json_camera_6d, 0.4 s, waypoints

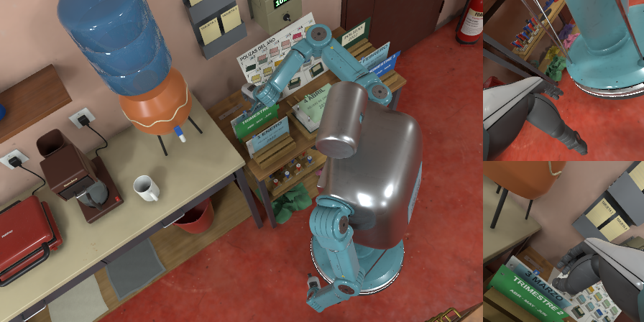R 37 -248 1661, 6 33 94, -56 -77 31, 21, tips 14 30 124, 22 67 127, 4 64 128. L 341 593 1828, 19 59 79, 15 78 -61, 96, tips 15 12 123, 21 -106 124, 4 -106 125. Base. Camera 2327, -17 -47 -87
{"right": {"position": [0.037, -0.248, 1.661], "rotation": [-0.829, 0.543, -0.134, -0.556, -0.773, 0.307], "gripper": 0.021, "thumb": [0.014, 0.030, 0.124], "index": [0.022, 0.067, 0.127], "middle": [0.004, 0.064, 0.128]}, "left": {"position": [0.341, 0.593, 1.828], "rotation": [0.970, -0.236, -0.060, 0.151, 0.776, -0.613], "gripper": 0.096, "thumb": [0.015, 0.012, 0.123], "index": [0.021, -0.106, 0.124], "middle": [0.004, -0.106, 0.125]}, "base": [0.000, 0.000, 0.000]}

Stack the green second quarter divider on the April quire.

{"right": {"position": [0.041, -0.239, 1.676], "rotation": [-0.829, 0.544, -0.134, -0.558, -0.786, 0.264], "gripper": 0.009, "thumb": [0.015, 0.035, 0.124], "index": [0.021, 0.058, 0.125], "middle": [0.005, 0.058, 0.126]}, "left": {"position": [0.340, 0.593, 1.828], "rotation": [0.970, -0.236, -0.060, 0.151, 0.776, -0.613], "gripper": 0.096, "thumb": [0.015, 0.012, 0.123], "index": [0.021, -0.106, 0.124], "middle": [0.004, -0.106, 0.125]}, "base": [0.000, 0.000, 0.000]}
